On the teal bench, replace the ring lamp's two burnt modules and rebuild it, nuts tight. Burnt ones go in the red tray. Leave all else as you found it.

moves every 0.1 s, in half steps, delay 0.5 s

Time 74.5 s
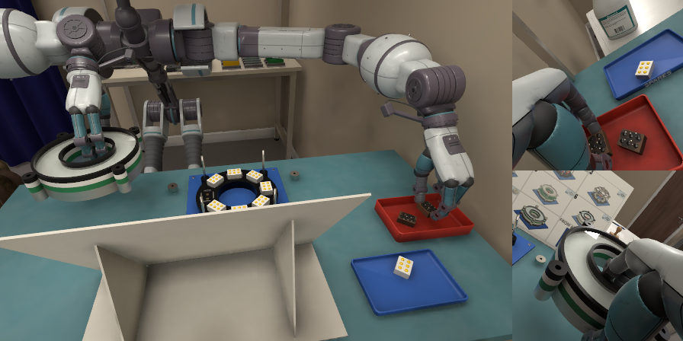C536 R411588398502599485513485402047t520524653i533591655m509592654e292538417 L595612367500600499479501598017t522468653i523417654m509444579e573559506

hold
Lt500501500i500499500
hold
Lt500503500i499498500
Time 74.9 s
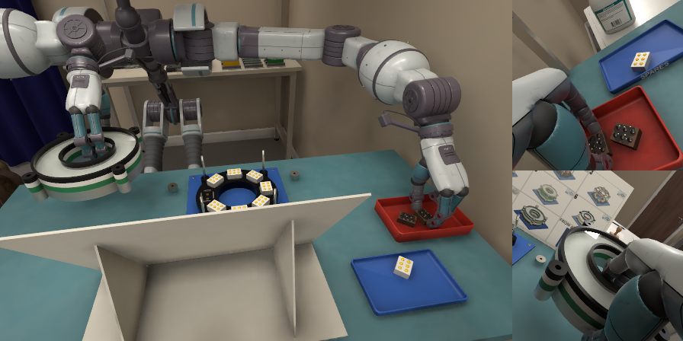C536 R411588398502599485513485402047t521524653i533591655m509592654e292538417 L595617367500600499479501598017t522468653i523417654m509444579e572560506

hold
Lt500502500i500498500
L500494503m500501506
L499466501500504500500i500499500m500502509
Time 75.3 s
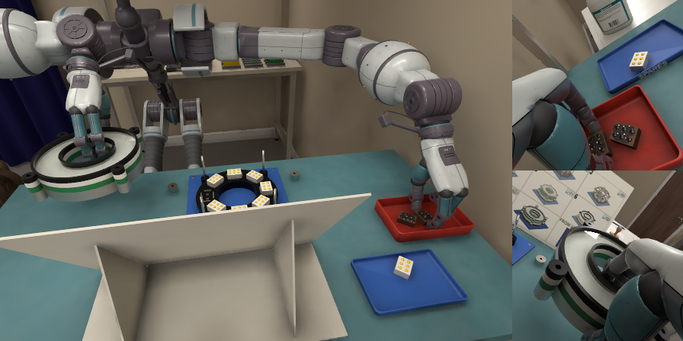C536 R411588398502599485513485402048t521524653i533591655m509592654e292538417 L595617367500600499481501598020t521470653i523415655m509444579e572560505

L494438494500512500500i500499500m500502509
L475430468500530500500m499500507e492484462
L454442441500546500500m499499505e485484427
L438462420501554501500m500500503e474490400
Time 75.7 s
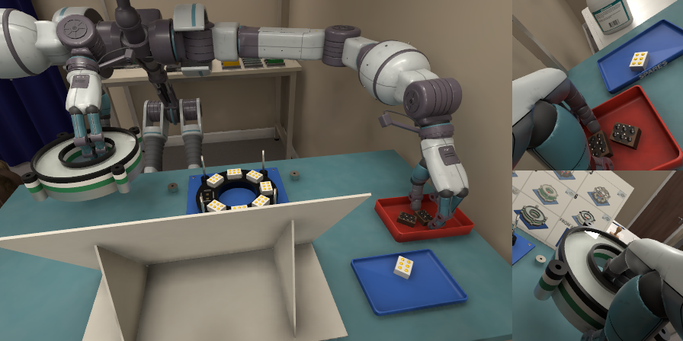C536 R411588398502599485513485402048t521524653i533591655m509592654e292538417 L595617367500600499481501598023t521472653i522413655m509444579e572560505

L433484413501554501500m500500502
L432494412500554500500
L435496418500552500500
L444502429500546500500
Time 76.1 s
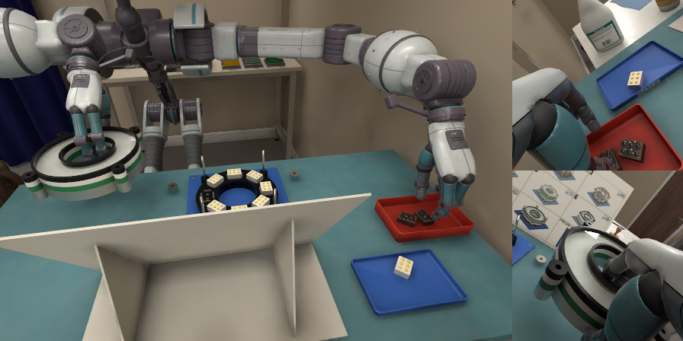C536 R411588398502599485513485402048t521524653i533591655m509592654e292538417 L593607365501600499492501600023t521472653i522412655m509447589e572558502

L457506447500534500500
L477506472500518500500
L494502492
hold
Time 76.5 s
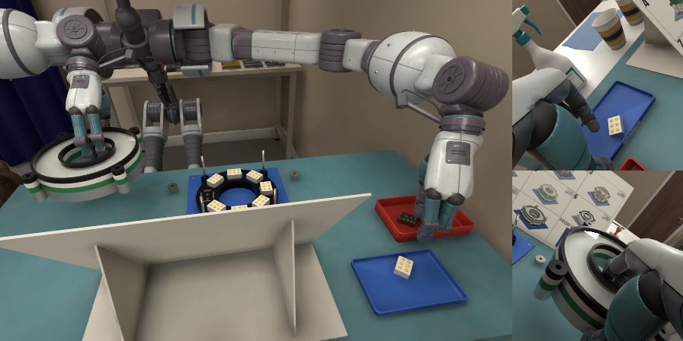C536 R411588398502599485513485402048t521524653i533591655m509592654e292538417 L577601344500600499537501593023t521472653i522411655m508446592e565557479

hold
hold
hold
L499528501e503504503
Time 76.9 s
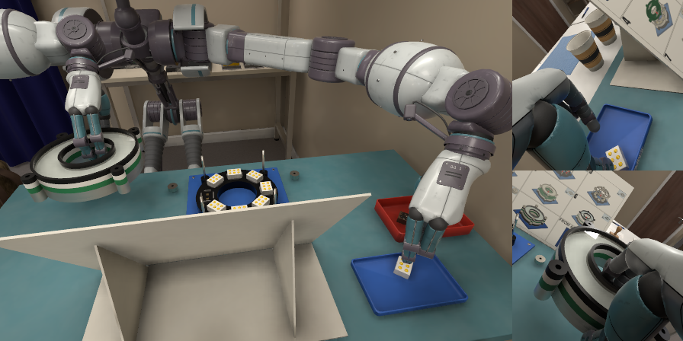C536 R411588398502599485513485402048t521524653i533591655m509592654e292538417 L569602335499600500556501583023t521472653i522411655m508446592e555558461

L500554503
L503560503500502500500
L501550501
L500534500
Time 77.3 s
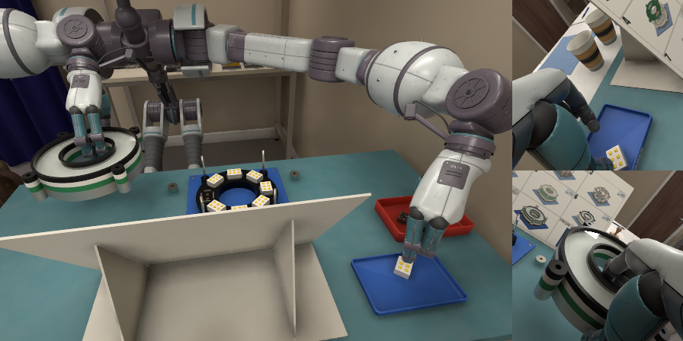C536 R411588398502599485513485402048t521524653i533591655m509592654e292538417 L569602335499600499555501583023t521472653i522411655m508446592e554558461

L499520501t500499500i500501500
L499514501t500496500i500505500
L500516500
Li500505500
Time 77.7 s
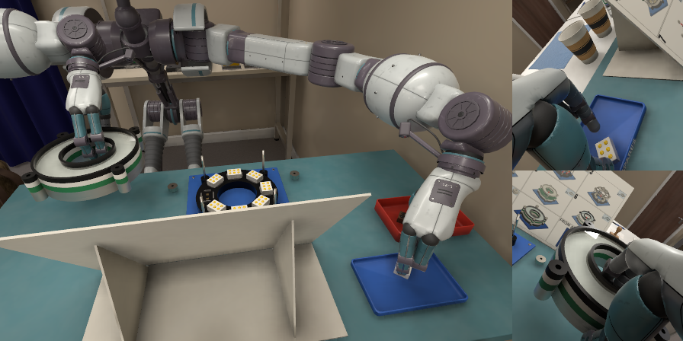C536 R411588398502599485513485402048t521524653i533591655m509592654e292538417 L569611335500600500556501583023t521472653i522411655m508446592e555561461

Li501505500
Lt501496500i500505500
Li500505500
Li500505500
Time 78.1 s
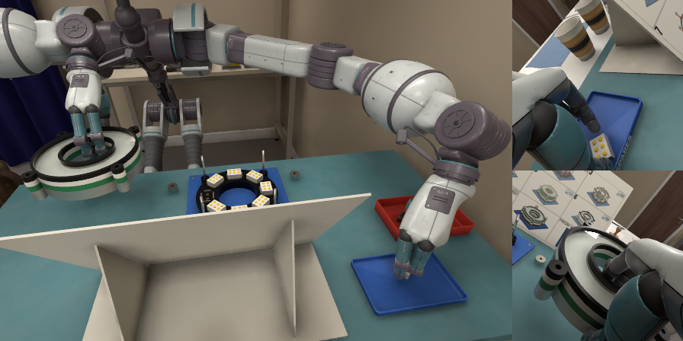C536 R411588399502599485513484402048t521524653i533591655m509592654e292538417 L569615335500600500556500583021t520472653i522414655m508446592e554563461

Lt502495500i501505500
Li501505500
Li500501500
L501512499t502495499i501504498
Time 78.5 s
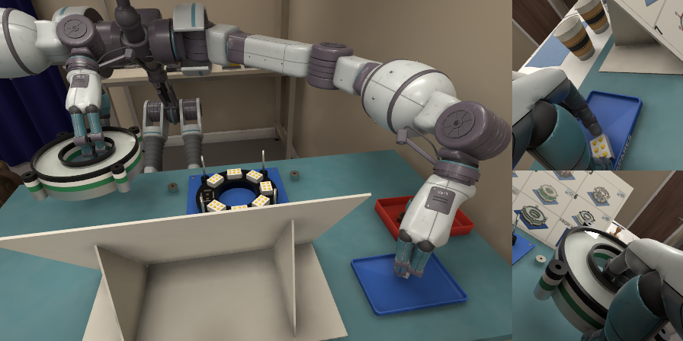C536 R411588399502599485513484402048t521524653i533591655m509592654e292538417 L569615335500600500556500583018t520471653i523419655m508446592e554563461

L501488499499496501500t502493499i501505498m500500497
L499458501497494503500t502492499i501506499
L489424517496488504500m500500496e528468538
L477404536497484506500t500496499i500503499m500500496e536464563
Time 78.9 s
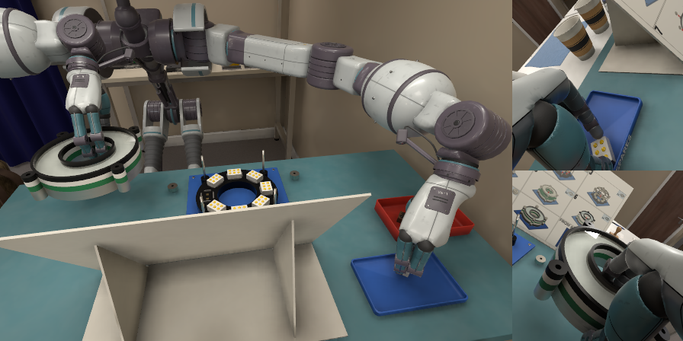C536 R411588399502599485513484402048t521524653i533591655m509592654e292538417 L569615335500600500556500583015t520471653i524424655m508446592e554563461

L461412554497482506500t499502501i499497501m500500504e544474581
L447432566499482507500t499499501i499500501e545480594
L436458575499482507500t500498501i500499502
L428476578499482510500t500495500i500503500
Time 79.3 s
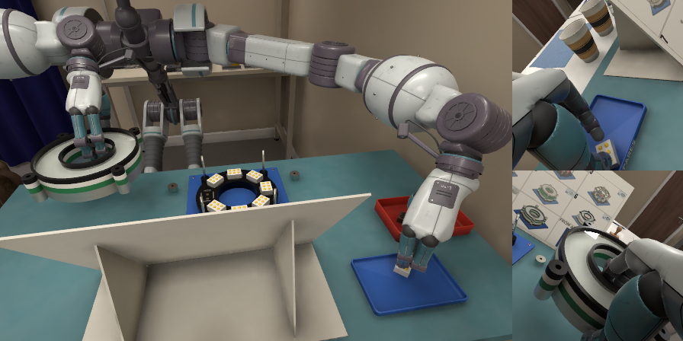C536 R411589398502599485513485402048t521524653i533591655m509592654e292538417 L569610335499600500553501585006t522464652i525429654m508446590e555562462

L419484575499484510500t500495500i500505500
L416494572500484508500t500495500i501505500
L411498567499482507500t500496500i501504500
L408500561500482508500t500496500e512498559
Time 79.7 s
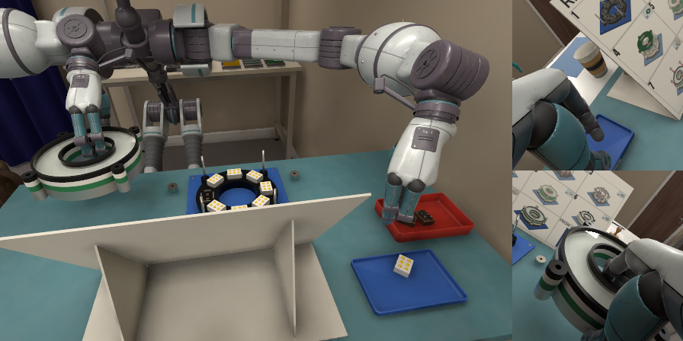C536 R411588398502599485513485402048t521524653i533591655m509592654e292538417 L559593347496600498541504591006t521463653i524429655m508446593e564555479

L405500555500484508500t500496500e508496547
L402500550500484508500t500496500e505498532
L397502543499482507500t500496500e503502520
L395500537499482507500t500496500e500500503
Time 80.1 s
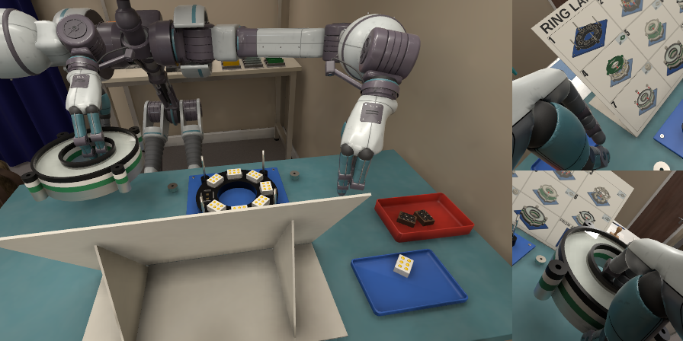C536 R411588398502599485513485402048t521524653i533591655m509592654e292538417 L544590361492600496530506595000t521458653i525433655m508446593e571556498

L393500530500484508500t500495500e498498490
L393502524500484508500t500495498i500506498m500500499e497496475
L393506519499482507500i501507498m500501496
L390512513499482507500t500497499i500505499
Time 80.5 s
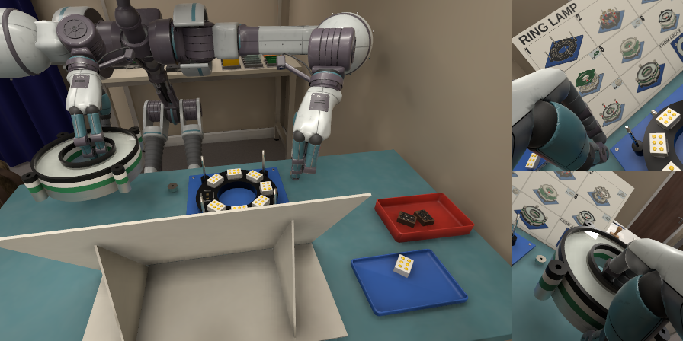C536 R411588398502599485513485402048t521524653i533591655m509592654e292538417 L520590375487599493515509599000t522453653i525435655m508446593e573556509

L393524507500482506500i501504499m500500496
L402538503500484506500m500500497
L429554501499486504500m500500497e486508448
L460560501499490504500t501497499m500499497e490512468
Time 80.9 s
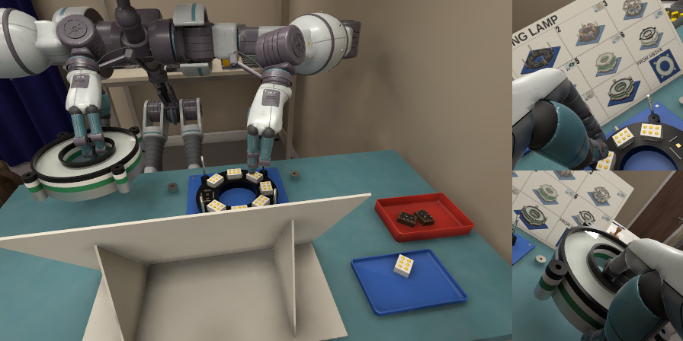C536 R411588398502599485513485402048t521524653i533591655m509592654e292538417 L497590381483598490501510600000t521451653i525434655m508446593e573556507

L484544502500494503500e497510489
L497524503i500503499
hold
L499506501
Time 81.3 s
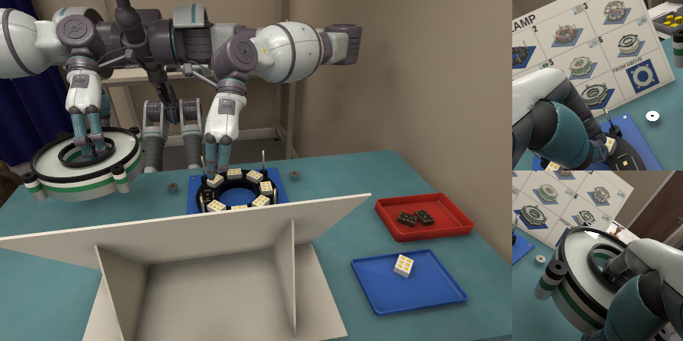C536 R411588398502599485513485402048t521524653i533591655m509592654e292538417 L477595382480597488489510599000t521452653i525435655m508446588e570556494

hold
Rt503534491i498481495m500482493 Li501503499
L501494501i501502499
L504468501t500503500i500496501m500500502
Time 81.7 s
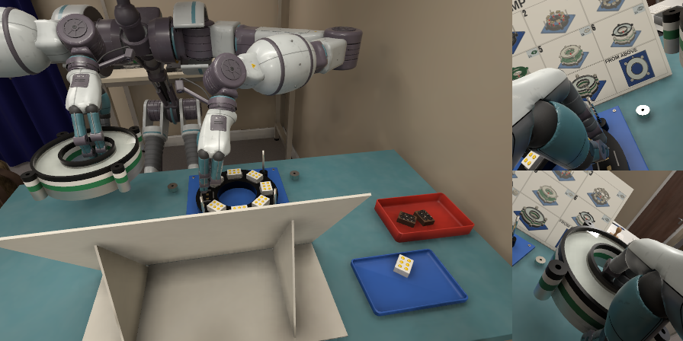C536 R412588398502599484513484402048t521524653i533591655m509592654e292537417 L472604382479597486483510598000t521452653i525435655m508445585e568558490

L511444500499504499500t500514500i498484501m500500505
L545444496500512497500t500521500i497477500m500500507
L582458493501518496500t500519500i497480499
L606476488501520493500t500511500
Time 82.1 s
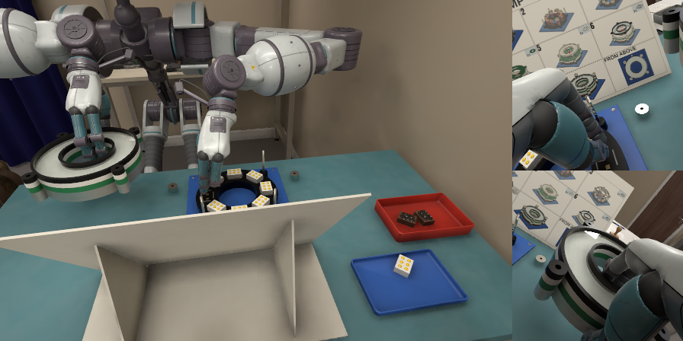C536 R411588398502599485513485402047t521524653i533591655m510592654e292537417 L471605382479597487484510598000t521452653i525435655m508445585e568558489

L611486483501522493500m500500501
L610494478503522494500t500501500
L608496474500520494500e506494531
L606498469500520494500
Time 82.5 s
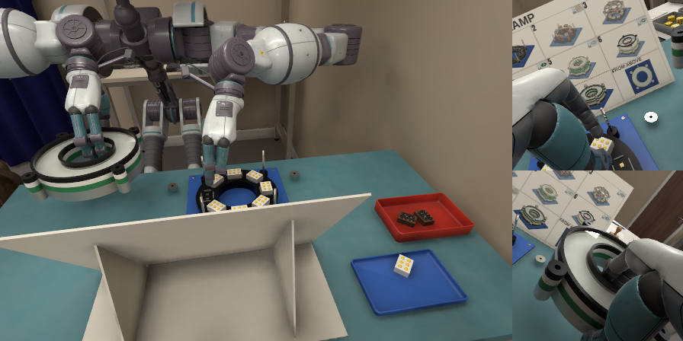C536 R411588398502599485513485402047t521524653i533591655m510592654e292537417 L478595381480597488489510599015t521467653i523418656m508446591e569556493

L606498466501522493500
L603502460501522493500t500499500
L601502456500520492500
L598502450500520492500
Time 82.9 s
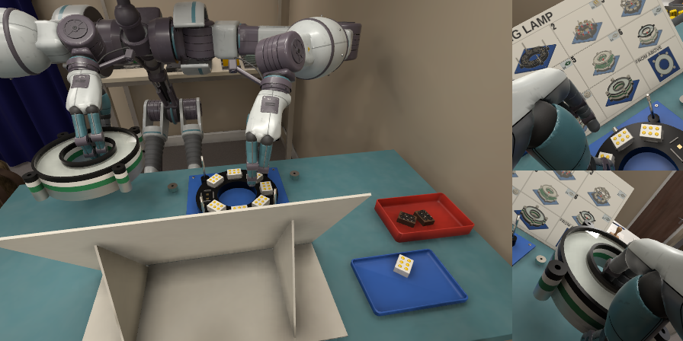C536 R411588398502599485513485402047t521524653i533591655m510592654e292537417 L499593378483598492504509599025t521474653i522411655m508446593e572556505

L597500446501522493500e489494451
L592500442503522491500
L591498438501520490500
L587504433500520492500
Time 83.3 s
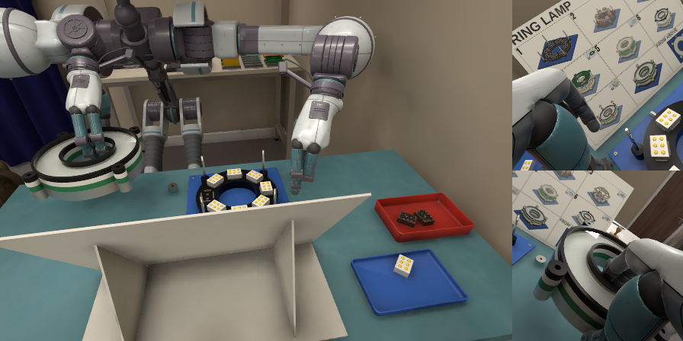C536 R411588398502599485513485402047t521524653i533591655m510592654e292537417 L525592369487599495523508597025t521473653i522411655m509446593e572556505

L584508431500520492500
L579518429501520490500
L571526432501520490500e446496389
L550536448500516492500
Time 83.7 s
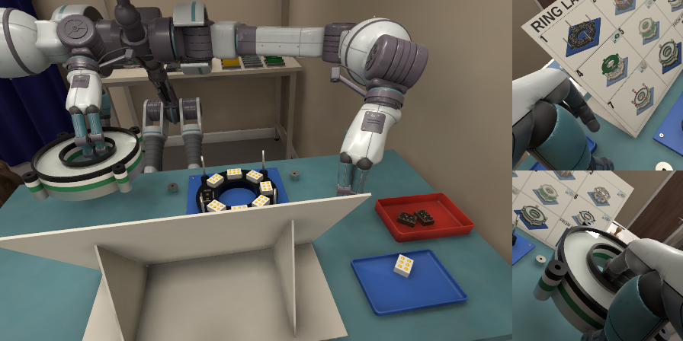C536 R411588398502599485513485402047t521524653i533591655m510592654e292537417 L546593357491600498538505592024t521473653i522411655m509446593e570555495

L528542468500512492500
L513532487
hold
hold
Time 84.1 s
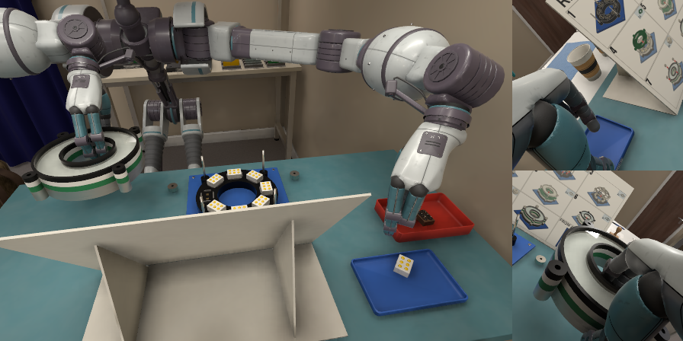C536 R411588398502599485513485402047t521524653i533591655m510592654e292537417 L562594344495600499551503586024t521473653i522411655m509446593e562556474

hold
L491516486493500504500
L483532472487500507500
L483548472486500509500
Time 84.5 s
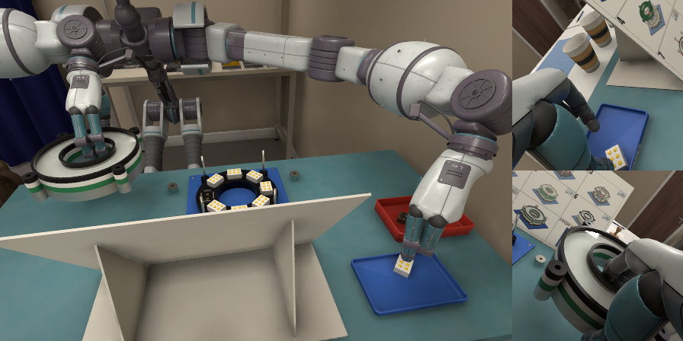C536 R411588398502599485513485402047t521524653i533591655m510592654e292537417 L570603336499600500559501581024t521473653i522411655m509446593e554558460

L487548482487500507500
L494538492
L497524497
L500516494
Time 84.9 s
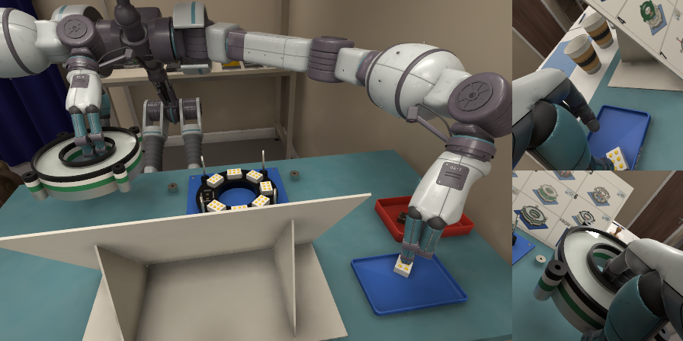C536 R411588398502599485513485402047t521524653i533591655m510592654e292537417 L569604334497600496559505581024t521473653i522411655m509446593e554559460

L500516489
Rt504534491m498482493 L501514487
L503510491499500501500
L503502497
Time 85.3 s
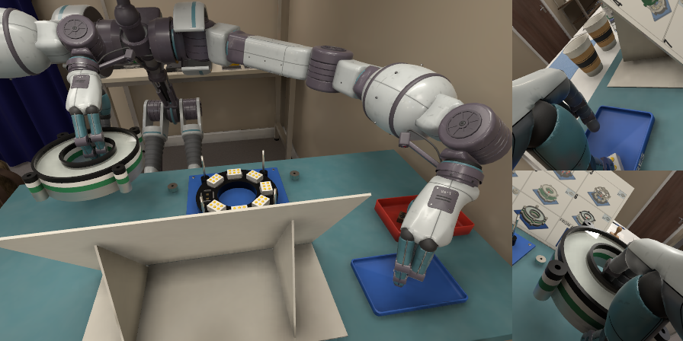C536 R411588398502599485513485402047t521524653i533591655m510592654e292537417 L566612330493599490558512580024t522473653i522411655m509446593e554565460

L501494501500500500500e503490503
L507492513504500496500
L513492524508500494500
L516494529513500493500
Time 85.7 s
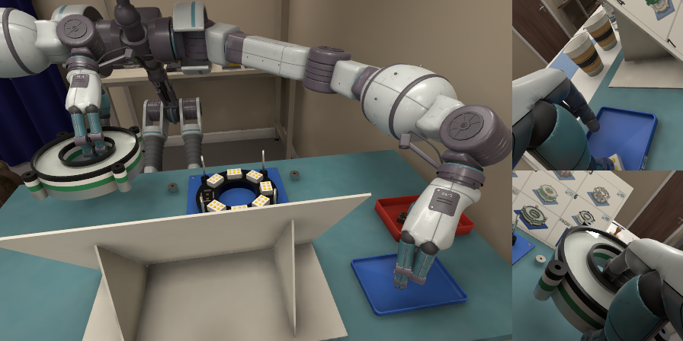C536 R411588398502599485513485402047t521524653i533591655m510592654e292537417 L566612328494599490558512580024t522473653i522411655m509446593e552565457

L515496528511500491500
L509498517508500494500
L504498507
hold
